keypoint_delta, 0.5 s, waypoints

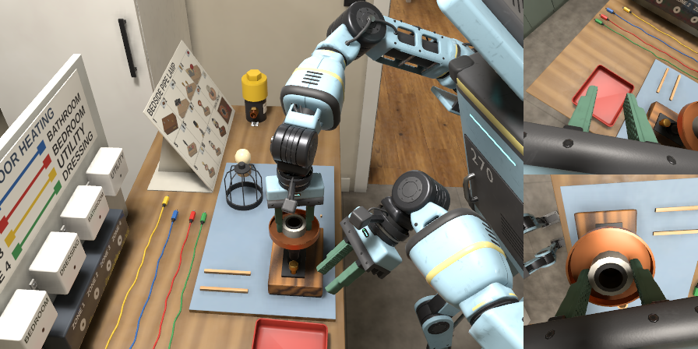R 37 752 736, -1 100 0, -100 -1 -7, 50. L 88 688 544, -68 71 -18, -25 1 97, 35. Base. Camera 927, -3 64 77, 100 4 0

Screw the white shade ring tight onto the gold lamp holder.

R500499501474501562526501433 L500500500 B500500500
